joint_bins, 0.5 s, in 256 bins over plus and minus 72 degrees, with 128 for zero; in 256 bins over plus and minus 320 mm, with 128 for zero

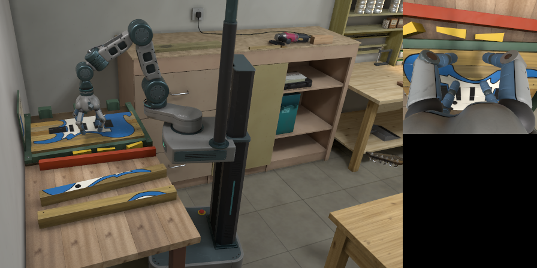R joints 29 -37 6 124 -5 50 42, 503 -16 939, -1 5 -100, 87 -50 -4, 79, tips 0 -49 157, 50 0 158, 0 50 157, -49 0 157. Torso joints 590. Base. Camera 286 1529 1770, -17 -86 -49, -99 16 6

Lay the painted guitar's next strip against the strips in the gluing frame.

101 113 125 133 134 125 164 126 128 128 128 128 128 128 128 128 128 128 128 128 128 128 128 128
